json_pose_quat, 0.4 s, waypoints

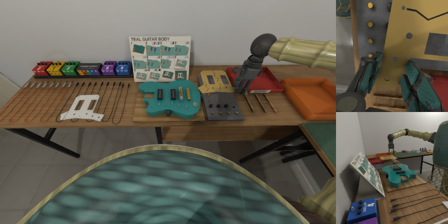R 666 -333 158, -1 -6 -100, 100 -7 -1, 46. Base. Head 7 55. Camera 122 7 635, 57 7 -82, 12 -99 0
{"arm": {"position": [0.666, -0.333, 0.158], "rotation": [0.018, 0.730, 0.683, -0.024], "gripper": 0.046}, "base": [0.000, 0.000, 0.000], "head": [0.119, 0.960]}

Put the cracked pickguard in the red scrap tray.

{"arm": {"position": [0.742, -0.464, 0.158], "rotation": [0.022, 0.731, 0.682, -0.023], "gripper": 0.036}, "head": [0.119, 0.959]}
